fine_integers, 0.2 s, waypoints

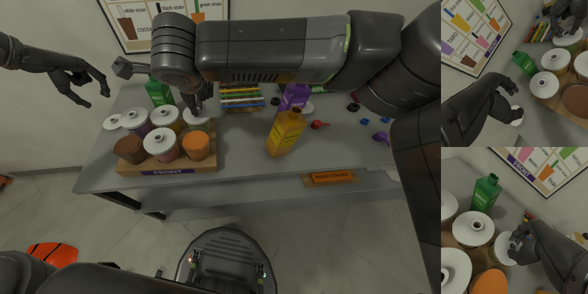R 476 152 133, 0 1 -100, 99 17 0, 16, tips 15 34 124, 24 66 125, 6 65 125, -10 42 56, -22 42 51. L 437 419 179, 0 0 -100, -94 34 0, 38, tips 15 -20 124, 23 -73 126, 6 -73 125, -10 -40 66, -22 -39 59. Base. Head 10 45. Camera 167 17 426, 54 12 -83, 17 -98 -3
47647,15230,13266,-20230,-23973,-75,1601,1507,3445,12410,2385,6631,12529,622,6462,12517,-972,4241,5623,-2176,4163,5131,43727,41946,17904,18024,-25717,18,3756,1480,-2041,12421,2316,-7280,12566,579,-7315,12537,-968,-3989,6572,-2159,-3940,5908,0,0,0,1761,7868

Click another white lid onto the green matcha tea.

47760,15248,13890,-20254,-24029,-51,136,1720,5135,11852,2242,5686,12276,575,5636,12204,-980,4259,5594,-2123,4115,5165,43912,41967,17885,18021,-25718,15,3758,1477,-2015,12421,2313,-7287,12564,576,-7322,12534,-975,-4061,6496,-2138,-3937,5883,5,-7,-3,1746,7864
